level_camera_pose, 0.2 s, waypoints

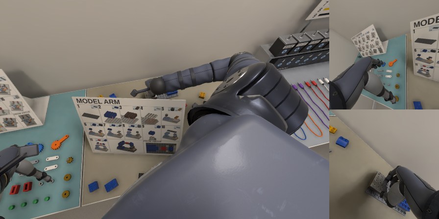R -75 637 437, 0 100 0, -34 0 94, 0, tips 17 41 105, 19 51 108, 7 45 63, -10 43 56, -22 42 51. L -379 436 50, 0 100 0, 72 0 -69, 96, tips 15 12 123, 21 -106 124, 4 -106 125, -13 -107 122, -28 -104 102. Base. Head -46 62. Camera 686, 0 88 47, 100 0 0
R481659359500600500466500594000t500500500i500500500m500500500r500500500l500500500 L405609263500600500572500431096t500500500i500500500m500500500r500500500l500500500 B500500500 E500500

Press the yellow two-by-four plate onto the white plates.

R481655359500600500467500594001t501500500i501499499m500500503r500499503l501499502 L405609262 E503500
